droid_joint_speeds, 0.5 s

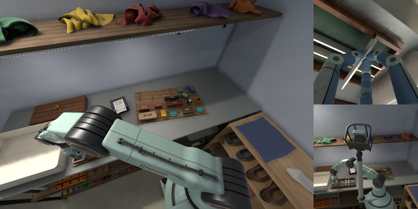R joints -56 62 64 -3 53 -32, 349 542 68, -1 0 -100, 0 100 0, 0, tips 0 -9 146, 5 5 145, -5 5 146. Torso joints 321. Base. Head -19 53. Camera 39 186 765, 57 -19 -80, -32 -95 0

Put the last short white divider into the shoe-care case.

[0.00, 0.03, 0.00, 0.00, -0.03, 0.00, 0.87, 0.000, 0.000, 0.000, 0.000, 0.000, 0.000, 0.000, 0.000, 0.000, 0.000, 0.000, 0.000, 0.000, 0.00, 0.00]
